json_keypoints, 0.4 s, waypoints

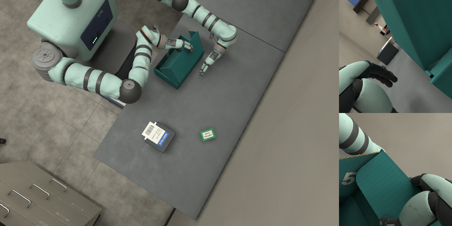R 429 154 965, 46 19 -87, 81 29 50, 40, tips 14 22 103, 16 81 103, 3 68 105. L 555 173 842, 1 -35 -94, 11 93 -34, 70, tips 13 2 104, 17 -80 105, 4 -81 105. Base. Camera 597 -277 1888, -8 14 -99, 87 50 0
{"right": {"points": [373.8, 130.6, 1068.9, 404.6, 144.7, 950.0, 453.7, 162.5, 980.1], "thumb": [14.1, 21.7, 103.3], "index": [15.9, 80.8, 102.8], "middle": [3.4, 68.4, 104.9]}, "left": {"points": [554.2, 214.5, 954.7, 560.1, 214.7, 826.7, 549.8, 131.0, 857.6], "thumb": [13.0, 2.0, 104.4], "index": [17.3, -80.2, 105.2], "middle": [3.6, -80.5, 105.1]}, "base": [0.0, 0.0, 0.000]}

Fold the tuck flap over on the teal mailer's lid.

{"right": {"points": [377.2, 133.4, 1067.1, 414.2, 148.8, 951.8, 451.1, 162.4, 974.3], "thumb": [14.1, 27.5, 102.1], "index": [17.6, 63.0, 105.7], "middle": [3.4, 66.7, 105.0]}, "left": {"points": [555.7, 216.7, 953.9, 561.2, 216.8, 825.9, 551.3, 133.2, 856.8], "thumb": [13.0, 1.9, 104.5], "index": [17.3, -80.4, 105.1], "middle": [3.6, -80.7, 105.1]}, "base": [0.4, 0.2, 0.000]}
